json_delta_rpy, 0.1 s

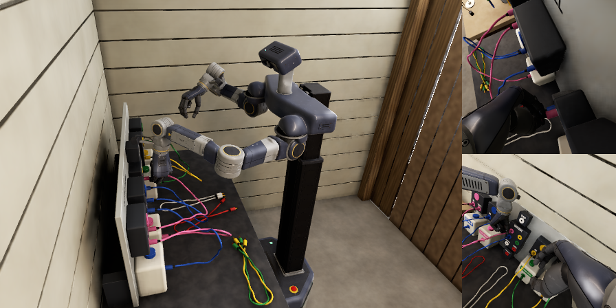R 427 -140 406, 17 22 -96, 95 23 22, 24, tips 15 27 124, 24 66 126, 6 66 125, -10 40 66, -21 39 60. L 621 99 250, 28 -54 -80, 12 -80 58, 0, tips 12 -41 124, 23 -55 125, 6 -52 125, -10 -43 56, -22 -42 51. Base. Camera 598 1242 1014, -22 -83 -51, -97 25 2

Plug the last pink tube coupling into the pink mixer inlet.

{"right": {"position": {"x": -0.9, "y": -0.1, "z": 0.3}}, "left": {"position": {"x": -0.8, "y": -0.4, "z": 0.3}, "thumb": {"thumb_x": -2.2, "thumb_y": 20.6, "thumb_z": 8.5}, "index": {"index_x": 1.6, "index_y": -11.9, "index_z": 3.5}, "middle": {"middle_x": 1.0, "middle_y": -12.0, "middle_z": 4.5}, "ring": {"ring_x": 0.0, "ring_y": 0.6, "ring_z": 3.2}, "little": {"little_x": 0.5, "little_y": 1.1, "little_z": 2.6}}}
